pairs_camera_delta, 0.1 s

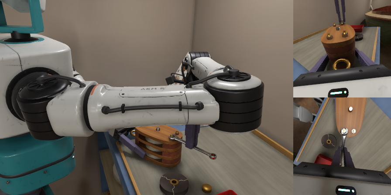R 142 144 761, 0 93 37, 69 -27 67, 13. L 17 188 911, 75 51 -41, -61 30 -74, 98. Base. Camera 552, 1 -93 -38

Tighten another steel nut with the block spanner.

R: position x=-2 y=-1 z=+1 rotation rx=+0.5 ry=+1.2 rz=+1.0 grip=-13 | L: position x=+1 y=+0 z=+1 rotation rx=-0.2 ry=-1.0 rz=-0.2 grip=-10
